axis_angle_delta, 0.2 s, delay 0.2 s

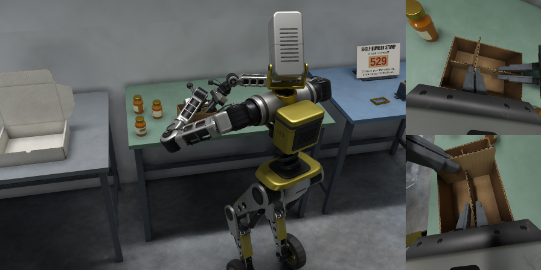R 499 92 60, 15 63 -77, 97 -22 0, 13. L 496 182 95, 62 -14 -77, -22 -97 0, 2. Base. Camera -981 977 1174, 69 -40 -60, -50 -87 1

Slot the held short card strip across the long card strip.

right position: 0.0 0.0 0.0; rotation: 0.65 0.75 -0.07 0.1
left position: 0.0 0.1 -0.7; gripper: 0.0
base: 0.0 0.0 0.0
